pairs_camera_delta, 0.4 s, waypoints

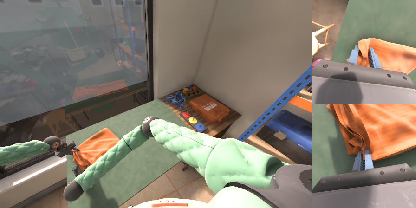R -455 466 753, -21 16 96, 75 -61 27, 7. L -630 374 856, 15 60 79, 66 -65 37, 28. Base. Head -12 43. Camera 881, 1 -73 -69

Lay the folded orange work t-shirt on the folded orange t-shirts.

R: position x=+0 y=+1 z=+1 rotation rx=-0.2 ry=+0.0 rz=+0.0 grip=-2 | L: position x=+6 y=-1 z=+7 rotation rx=+6.4 ry=+3.9 rz=-4.2 grip=-15 | head pan=-0.1 tilt=+0.0
